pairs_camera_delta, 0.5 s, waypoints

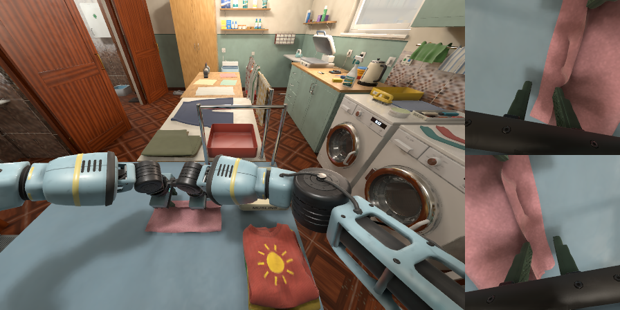R -112 177 605, 0 55 84, 0 -84 55, 34. L -235 173 610, 1 54 84, -1 84 -54, 34. Base. Head 0 39. Camera 1349, 0 -78 -63

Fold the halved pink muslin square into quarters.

R: position x=+0 y=+3 z=+7 rotation rx=+0.0 ry=+0.0 rz=+0.0 | L: position x=+0 y=+3 z=+6 rotation rx=+0.0 ry=+0.1 rz=-0.1 | base forward=+0 left=+0 turn_left=+0.0 | head pan=+0.0 tilt=+0.1
